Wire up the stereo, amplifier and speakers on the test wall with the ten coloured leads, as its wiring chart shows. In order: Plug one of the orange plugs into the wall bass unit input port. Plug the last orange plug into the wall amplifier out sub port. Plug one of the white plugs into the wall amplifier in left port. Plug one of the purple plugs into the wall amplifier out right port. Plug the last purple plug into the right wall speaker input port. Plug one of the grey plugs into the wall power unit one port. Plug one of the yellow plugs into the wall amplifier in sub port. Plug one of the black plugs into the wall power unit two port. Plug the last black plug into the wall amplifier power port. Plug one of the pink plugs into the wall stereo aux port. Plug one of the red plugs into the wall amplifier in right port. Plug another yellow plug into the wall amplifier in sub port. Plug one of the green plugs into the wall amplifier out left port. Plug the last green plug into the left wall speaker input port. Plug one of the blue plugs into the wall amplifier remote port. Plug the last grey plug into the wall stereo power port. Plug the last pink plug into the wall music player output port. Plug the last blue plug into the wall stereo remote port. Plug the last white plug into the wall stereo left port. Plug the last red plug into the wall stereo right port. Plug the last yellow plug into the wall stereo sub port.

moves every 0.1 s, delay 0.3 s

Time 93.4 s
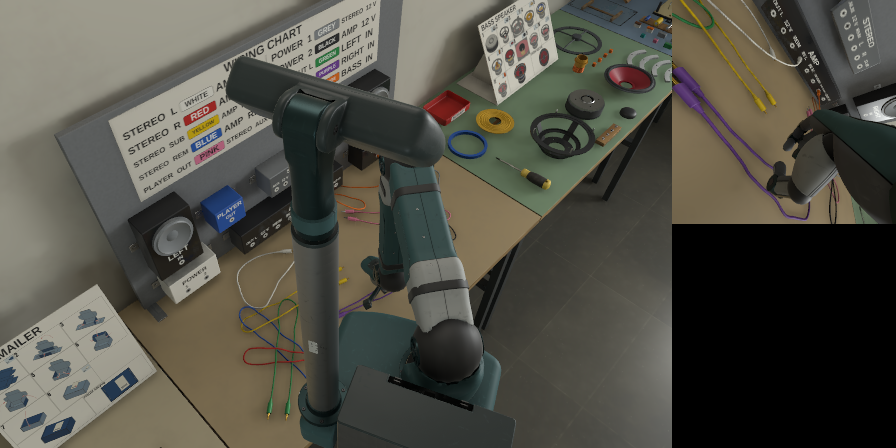C551 R529824463525596514449501586010t517529607i518565608m506544574e533684436

hold
R495508497500500501500
R491516494499500502500
R492519495
R495518497
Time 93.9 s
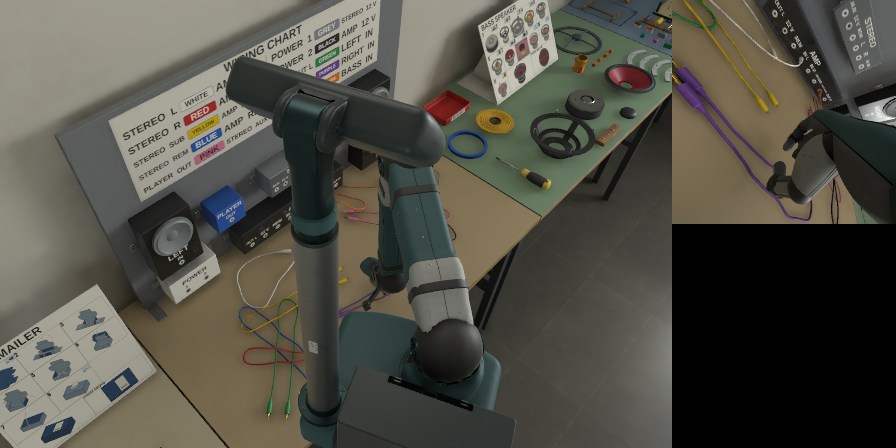C551 R529825463524596514449501586010t517529607i518565608m506544574e533685437

R498515498
R499511499
hold
Ri501495500
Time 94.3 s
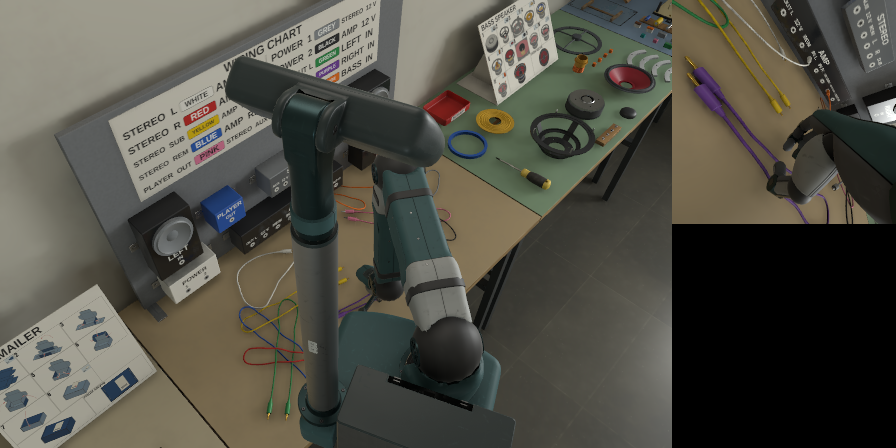C551 R526832461523597513449501586010t517529607i518565608m506544574e530692438

R500503501501500500500i500495500
Ri500495500
R500503500500500500500i500495500
Rt501500500
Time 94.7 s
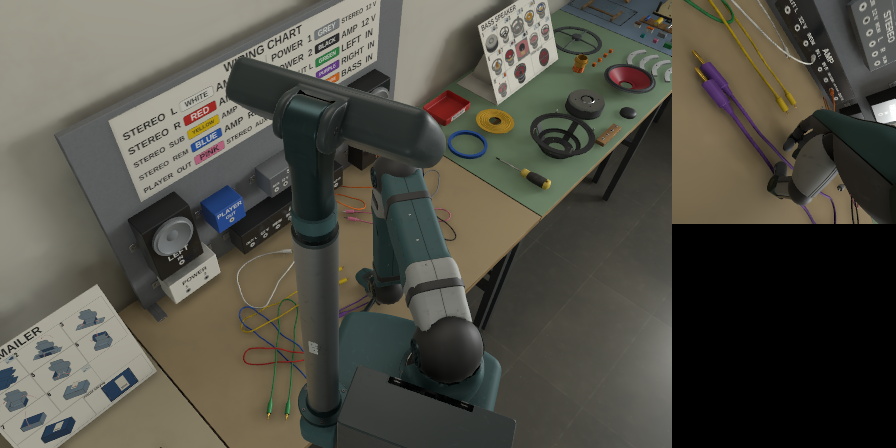C551 R525834461522597513449501586010t516529606i518564608m506544574e530694439

Ri500496501
Ri500496501
Ri501496500
R501502499i501496500
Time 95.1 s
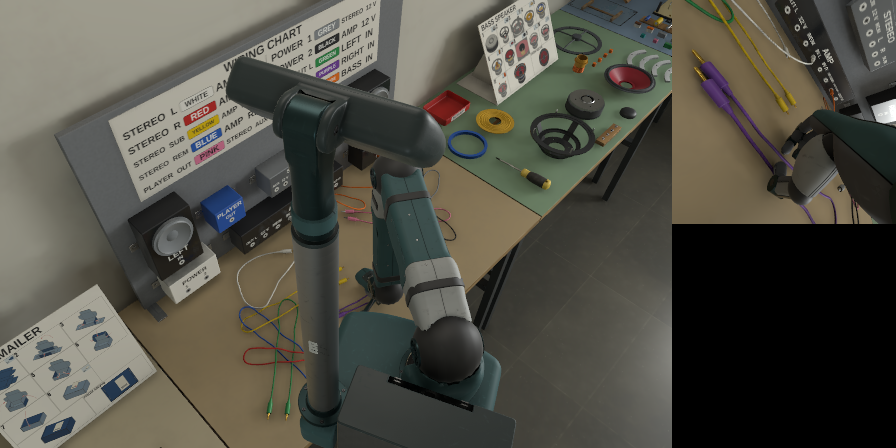C551 R525835461522597513449500586007t516529606i518558607m506544574e530695439

Ri501496500
Ri500496500
Ri500496500
Ri500497500
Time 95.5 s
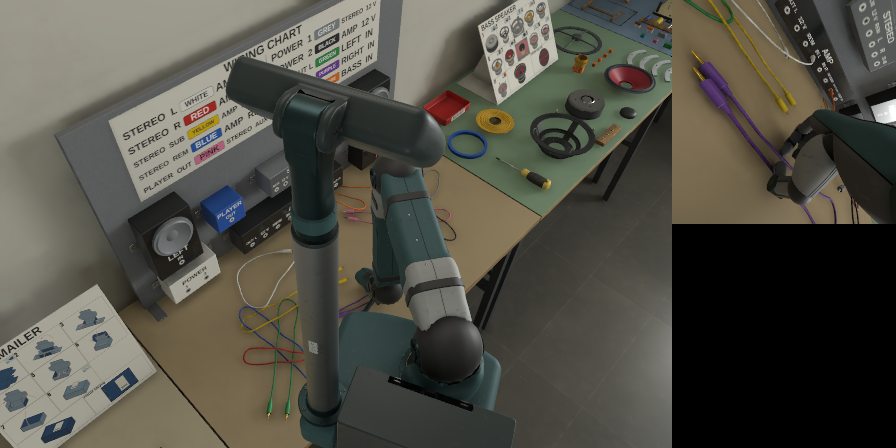C551 R525835461522597513449500586005t517529606i519554607m506544574e530695439

Ri500501501
Rt501504499i500499499m500500499
Rt501506498i500497498m500500497
R501501500t501507498i501495498
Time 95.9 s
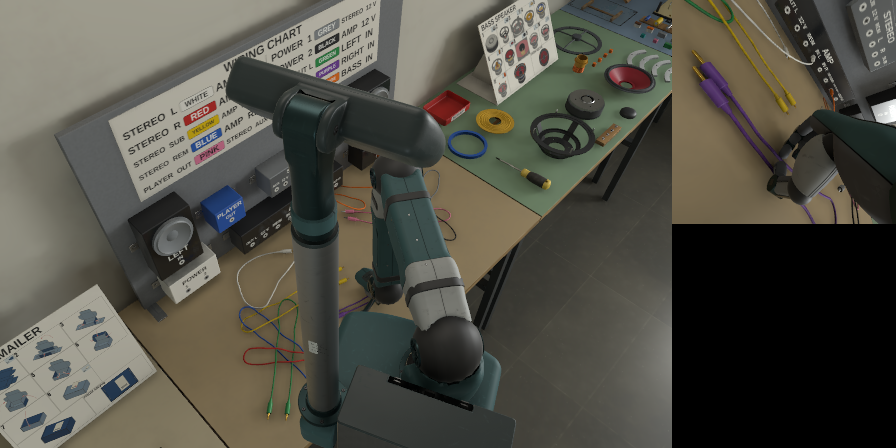C551 R525835461522597513449500586002t517529606i520550607m506544574e530695439

R502495501t501506499i501495498m500500497
R504488503500501500500t501505499i501495498m500500497
R505479503500502501500m500500497
R505474503500503501500t500503499i500496498m500500497
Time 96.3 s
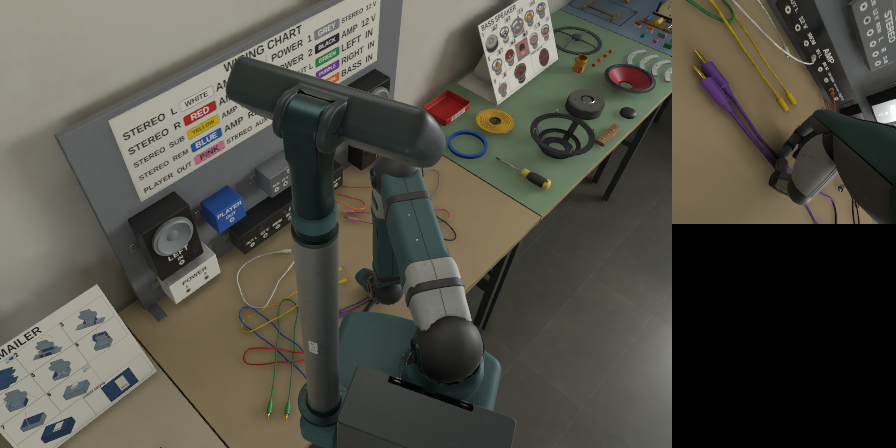C551 R525835461522597513449500586000t517534605i520548606m506544572e530695439

R504483502t501502499i501497498m500500497
R502494501m500500497
Rt501503499m500501498
hold
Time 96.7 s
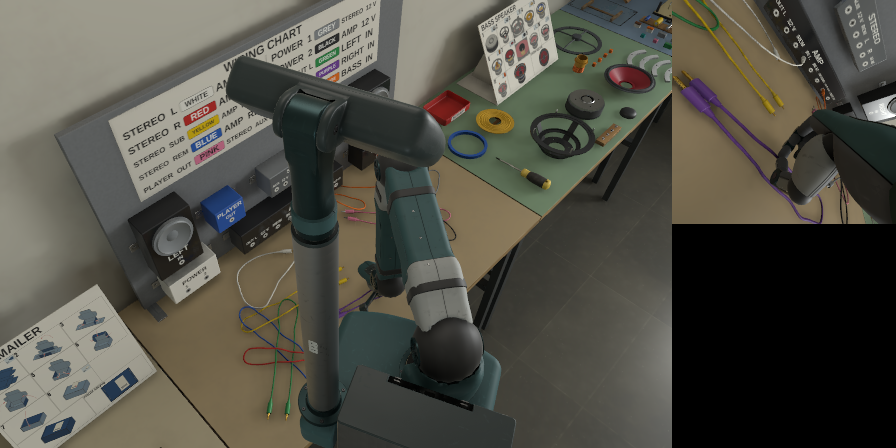C551 R527827462522597512451500587000t517535606i520548607m506544568e532687437

hold
R502482502500502501500m500500501
R505465504499504502500
R506458503499505502500
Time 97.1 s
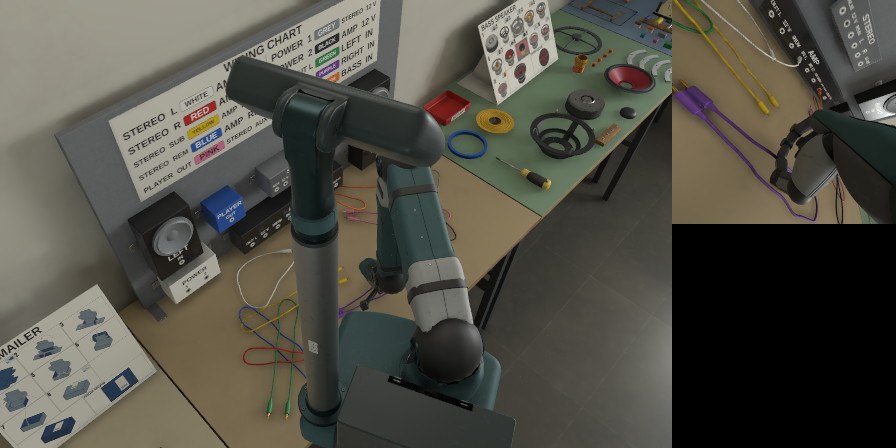C551 R527825462522597512452500588000t518535606i521548607m506544565e532685437

R506457504499505502500
R506458506499506503500
R507462510498507504500i500496497m500500499
R506474521498510506500
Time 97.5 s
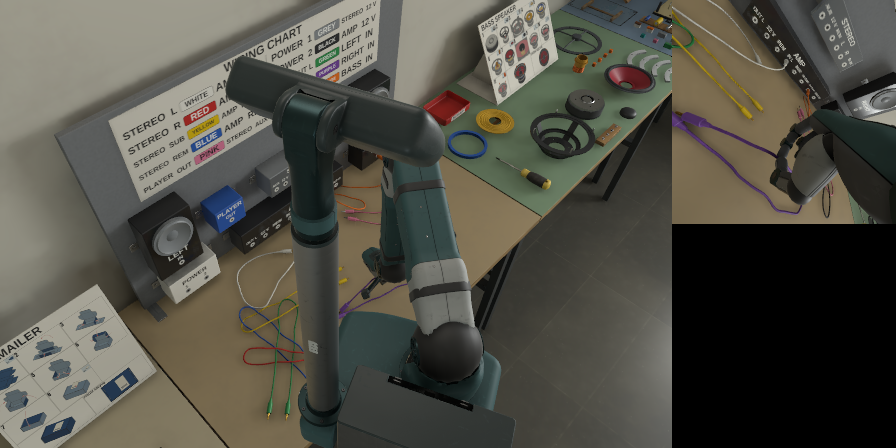C551 R529813464520597511456499590000t518535606i521548607m506544566e535673432

R504488532497513508500i499497498
R504500537497515509500
R506509534497515509500m500500501
R510521521499513507500i500496497
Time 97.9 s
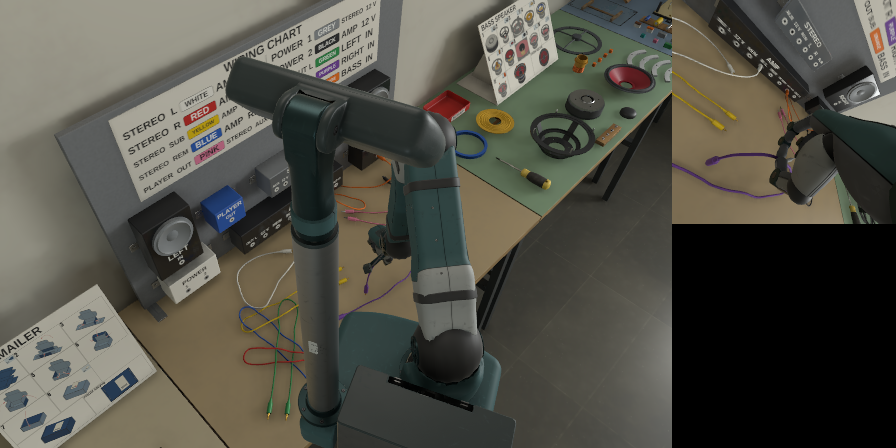C551 R531797469515599507467499594000t518535606i522548607m506544565e538659423

R514532507500510505500t501504498m500500499
R518537497500508502500t501505498i501495497
R522536492500507501500t501506497i501495496m500501498
R526533490500507500500t501505498i501495497m500501498
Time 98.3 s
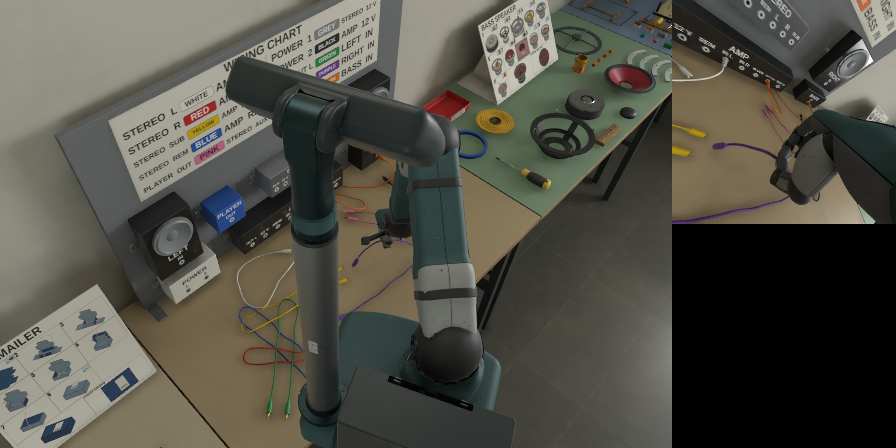C551 R533801482503600500488500599000t517535606i520548607m506544566e541665427

R528530489500506500500t501503499i501497498m500500499
R526528490501506500500m500499501
R524527492501505500500
R520523494500504499500m500500502
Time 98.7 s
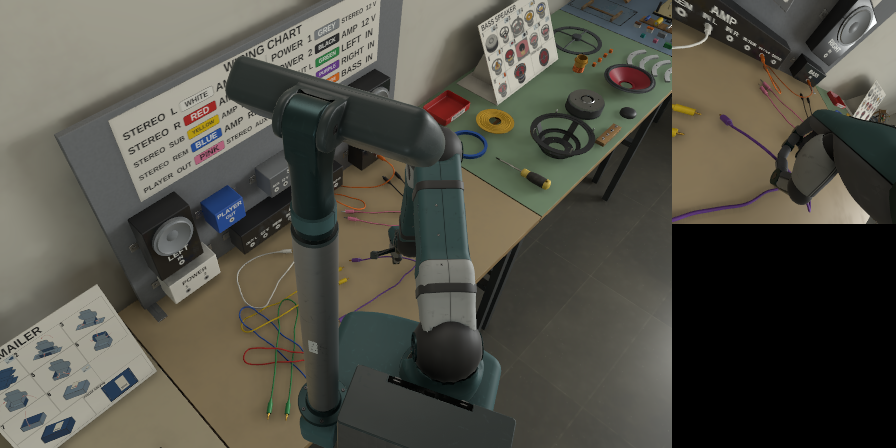C551 R542817479500600499500501600000t517535606i520547607m506545564e546678435

R516519496500504500500
R513515496m500500501
R509511497500502500500t500503498
R505505498t500500499i499502499m500499502
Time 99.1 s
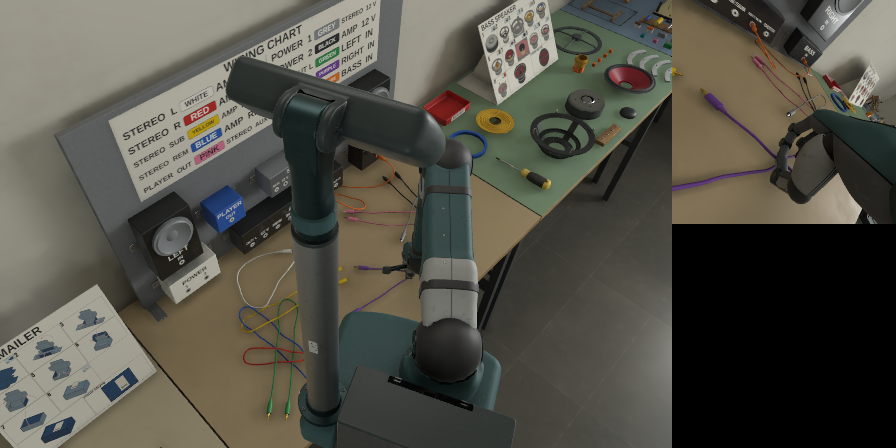C551 R552829476500600500507500600000t518536606i521546606m506544565e553688439

Rt500494501i498512501m500499505
R501500500t500492499i497520501m500499508
Rt500491502i497518502m500500506
Rt500494501
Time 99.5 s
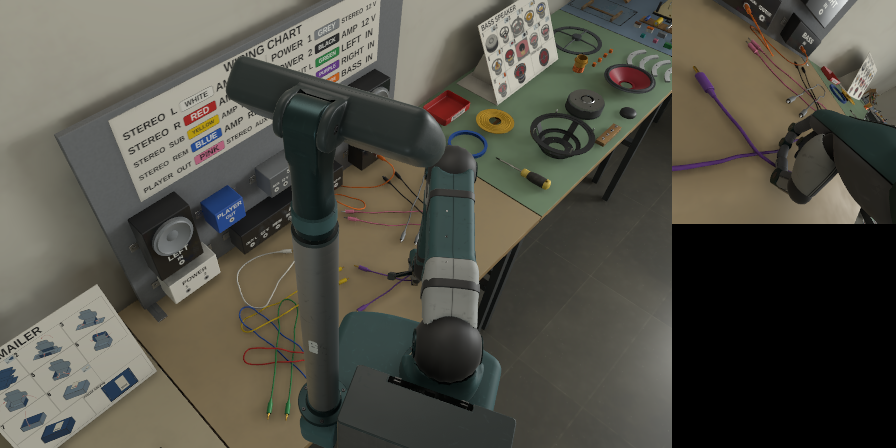C551 R556834475500600500511500599000t517536606i521547606m506544566e556693440

Rt500497500
Rm500500501
hold
R500498500
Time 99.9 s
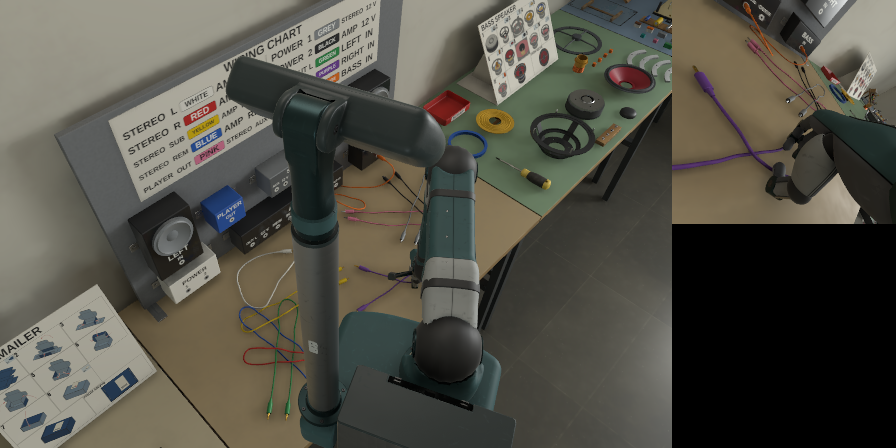C551 R556834475500600500511500599013t517527607i518567608m506543574e556693440

R500495500
R500489500
R500483500
R500476500
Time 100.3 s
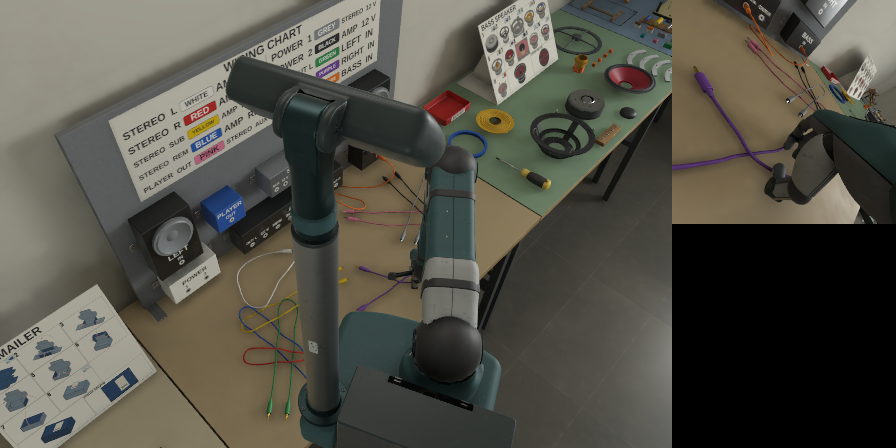C551 R556833475500600500511500599015t518526606i518568608m506543574e556693440

R500472499
R500481500
R500493500
hold
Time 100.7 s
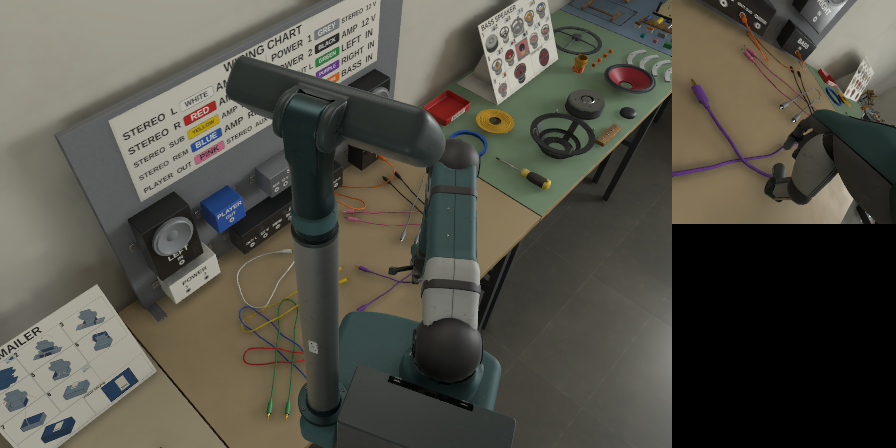C551 R556826475500600500511500599015t518526606i518568608m506543574e556686438

hold
R496501500502503503500t500502500i500499499
R491501500504506506500i500497499m500500499
R486502500505509508500t500503501i500497500m499500500
